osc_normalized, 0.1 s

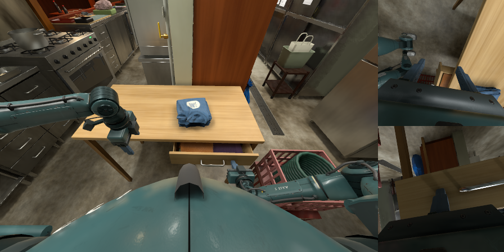R 399 -234 712, 87 0 -49, 0 100 0, 0. L 384 217 935, 8 0 -100, 100 0 8, 77. Base. Head 0 49. Camera 106 0 1345, 66 0 -75, 0 -100 0

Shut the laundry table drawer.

[0.051, -0.003, -0.004, -0.001, -0.044, -0.001, 1.00, 0.002, 0.000, 0.001, 0.000, 0.000, 0.000, -0.39, 0.000, 0.000, 0.000, 0.000, 0.000]
